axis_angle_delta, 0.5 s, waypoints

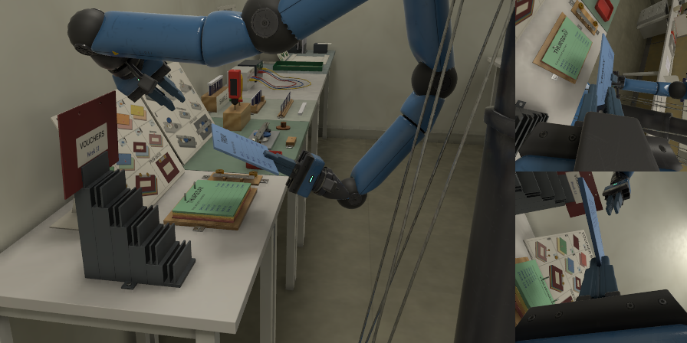R 359 -195 159, 90 8 43, -43 -5 90, 4. L 554 -109 315, -52 -57 -64, -77 -2 64, 16. Base. Camera 415 933 533, -3 -94 -34, -100 3 0

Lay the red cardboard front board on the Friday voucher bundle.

right position: 3.0 -4.7 -5.6; rotation: 0.02 0.89 -0.46 24.1; gripper: 0.0
left position: 10.8 10.2 6.0; rotation: -0.04 -0.95 -0.30 35.1
